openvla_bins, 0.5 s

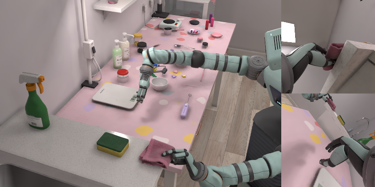R 7 23 1463, -15 91 39, -27 35 -90, 37, tips 12 15 104, 18 64 105, 3 64 105. L 79 211 1025, -99 0 -16, -9 81 58, 0, tips 19 -33 105, 18 -52 106, 5 -38 53. Camera 917, 1 -83 -56

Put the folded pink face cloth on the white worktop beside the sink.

128 128 128 128 128 128 116 128 128 128 128 128 128 128 128 128 129 129 128 128 128 128 2 125 127 128 128 128 128 128 128 128
